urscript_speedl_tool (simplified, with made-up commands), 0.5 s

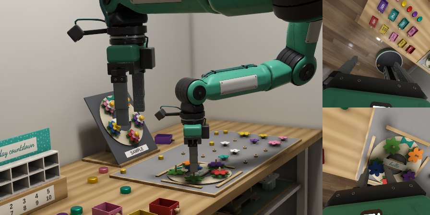R 75 424 1390, 0 100 0, 8 0 100, 44. L -61 174 911, 0 100 0, 19 0 98, 110. Base. Camera 483, -1 18 98, 100 4 0

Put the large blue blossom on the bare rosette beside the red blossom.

right: speedl(in_tool([0.000, 0.000, 0.035, 0.00, 0.01, -0.02]), a=5)
right: rq_move(160)
left: speedl(in_tool([0.000, 0.000, 0.000, 0.00, 0.00, 0.00]), a=5)
left: rq_move(0)
set_base([0.000, 0.000, 0.000])
